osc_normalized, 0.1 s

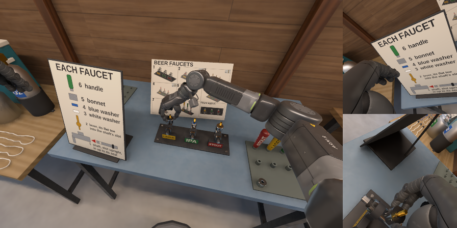R 521 -83 127, -1 -2 -100, 22 97 -2, 19, tips 10 30 123, 25 63 125, 5 64 124, -10 40 64, -21 40 57. L 341 270 423, 0 0 -100, -100 0 0, 96, tips 15 12 123, 21 -106 124, 4 -106 125, -13 -107 122, -28 -104 102. Base. Head -9 45. Camera 71 -13 619, 69 -11 -71, -16 -99 0

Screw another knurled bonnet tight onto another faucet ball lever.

[-0.002, 0.003, 0.001, 0.002, 0.000, -0.261, 0.94, 0.004, -0.014, 0.012, 0.001, 0.006, 0.006, 0.000, 0.000, 0.000, 0.000, 0.000, -0.006, 0.000, 0.000, 0.000, -0.002, 0.003, 0.000, 0.000, 0.000, 0.000, -1.00, 0.000, 0.000, 0.000, 0.000, 0.000, 0.000, 0.000, 0.000, 0.000, 0.000, 0.000, 0.000, 0.000, 0.000, 0.000, 0.000, 0.000, 0.000, 0.000, 0.000]
